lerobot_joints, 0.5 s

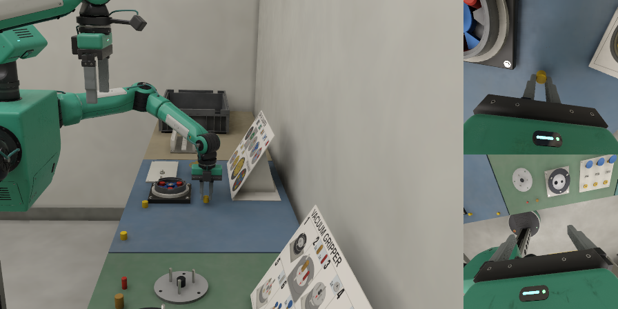R joints 5 138 26 99 -36 104 -154, 393 -369 548, 0 0 -100, 0 -100 0, 110. L joints 93 45 -111 91 -88 72 -44, 629 279 35, -1 1 -100, 100 1 -1, 20. Torso joints 640. Base. Camera 613 -1372 743, 6 95 -31, 100 -5 3
{"right_j1.pos": 4.5, "right_j2.pos": 137.5, "right_j3.pos": 25.9, "right_j4.pos": 99.0, "right_j5.pos": -36.0, "right_j6.pos": 104.1, "right_j7.pos": -154.0, "right_grip.pos": 100, "left_j1.pos": 93.4, "left_j2.pos": 44.6, "left_j3.pos": -110.5, "left_j4.pos": 91.4, "left_j5.pos": -88.0, "left_j6.pos": 72.2, "left_j7.pos": -43.6, "left_grip.pos": 18, "t1.pos": 640.4, "forward.pos": 0.0, "left.pos": 0.0, "turn_left.pos": 0.0}

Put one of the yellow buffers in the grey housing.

{"right_j1.pos": 4.5, "right_j2.pos": 137.5, "right_j3.pos": 25.9, "right_j4.pos": 99.0, "right_j5.pos": -36.0, "right_j6.pos": 104.1, "right_j7.pos": -154.0, "right_grip.pos": 100, "left_j1.pos": 99.4, "left_j2.pos": 55.0, "left_j3.pos": -108.9, "left_j4.pos": 102.3, "left_j5.pos": -87.1, "left_j6.pos": 78.4, "left_j7.pos": -43.6, "left_grip.pos": 0, "t1.pos": 640.4, "forward.pos": 0.0, "left.pos": 0.0, "turn_left.pos": 0.0}
